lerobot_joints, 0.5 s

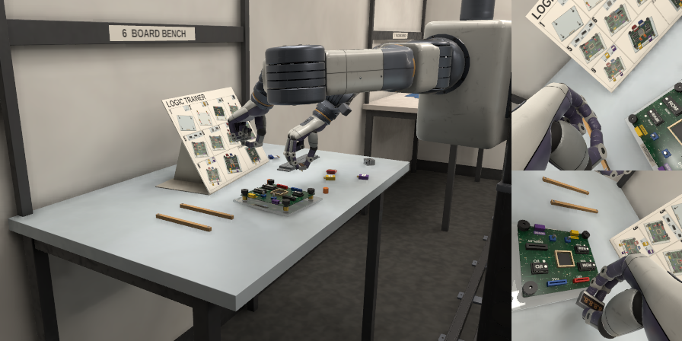R joints 89 15 -107 109 48 -49 61, 451 113 86, 2 3 -100, 61 79 4, 14, tips 17 33 124, 24 62 125, 7 62 125, -10 43 56, -22 42 51. L joints 90 80 -94 130 57 -65 58, 469 311 160, -1 0 -100, -100 -1 1, 0, tips 17 -39 106, 19 -51 108, 7 -44 68, -10 -41 60, -22 -40 54. Torso joints 677. Base. Camera -324 1189 433, 64 -72 -27, -75 -66 0
{"right_j1.pos": 88.9, "right_j2.pos": 14.6, "right_j3.pos": -106.7, "right_j4.pos": 109.1, "right_j5.pos": 48.5, "right_j6.pos": -49.4, "right_j7.pos": 60.5, "right_grip.pos": 15, "right_thumb_x.pos": 16.5, "right_thumb_y.pos": 32.7, "right_thumb_z.pos": 124.3, "right_index_x.pos": 24.2, "right_index_y.pos": 61.7, "right_index_z.pos": 125.5, "right_middle_x.pos": 7.4, "right_middle_y.pos": 61.7, "right_middle_z.pos": 125.1, "right_ring_x.pos": -10.3, "right_ring_y.pos": 42.8, "right_ring_z.pos": 56.2, "right_little_x.pos": -21.9, "right_little_y.pos": 41.6, "right_little_z.pos": 51.3, "left_j1.pos": 89.6, "left_j2.pos": 80.5, "left_j3.pos": -94.0, "left_j4.pos": 130.2, "left_j5.pos": 57.1, "left_j6.pos": -64.8, "left_j7.pos": 57.9, "left_grip.pos": 0, "left_thumb_x.pos": 17.0, "left_thumb_y.pos": -39.3, "left_thumb_z.pos": 106.3, "left_index_x.pos": 19.2, "left_index_y.pos": -51.0, "left_index_z.pos": 108.0, "left_middle_x.pos": 6.9, "left_middle_y.pos": -43.6, "left_middle_z.pos": 68.0, "left_ring_x.pos": -9.7, "left_ring_y.pos": -41.4, "left_ring_z.pos": 60.1, "left_little_x.pos": -21.8, "left_little_y.pos": -40.0, "left_little_z.pos": 54.4, "t1.pos": 677.2, "forward.pos": 0.0, "left.pos": 0.0, "turn_left.pos": 0.0}

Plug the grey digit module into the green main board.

{"right_j1.pos": 92.3, "right_j2.pos": 4.4, "right_j3.pos": -109.6, "right_j4.pos": 99.1, "right_j5.pos": 67.0, "right_j6.pos": -34.8, "right_j7.pos": 34.1, "right_grip.pos": 0, "right_thumb_x.pos": 20.3, "right_thumb_y.pos": 60.5, "right_thumb_z.pos": 112.3, "right_index_x.pos": 21.9, "right_index_y.pos": 47.0, "right_index_z.pos": 120.3, "right_middle_x.pos": 5.9, "right_middle_y.pos": 48.3, "right_middle_z.pos": 119.3, "right_ring_x.pos": -10.4, "right_ring_y.pos": 43.1, "right_ring_z.pos": 56.0, "right_little_x.pos": -21.2, "right_little_y.pos": 40.7, "right_little_z.pos": 52.1, "left_j1.pos": 89.4, "left_j2.pos": 80.5, "left_j3.pos": -93.4, "left_j4.pos": 130.2, "left_j5.pos": 57.2, "left_j6.pos": -64.9, "left_j7.pos": 57.8, "left_grip.pos": 0, "left_thumb_x.pos": 17.3, "left_thumb_y.pos": -41.2, "left_thumb_z.pos": 105.5, "left_index_x.pos": 20.0, "left_index_y.pos": -49.0, "left_index_z.pos": 106.2, "left_middle_x.pos": 6.9, "left_middle_y.pos": -43.6, "left_middle_z.pos": 67.7, "left_ring_x.pos": -9.8, "left_ring_y.pos": -41.3, "left_ring_z.pos": 59.5, "left_little_x.pos": -21.3, "left_little_y.pos": -40.4, "left_little_z.pos": 54.1, "t1.pos": 676.3, "forward.pos": 0.0, "left.pos": 0.0, "turn_left.pos": 0.0}
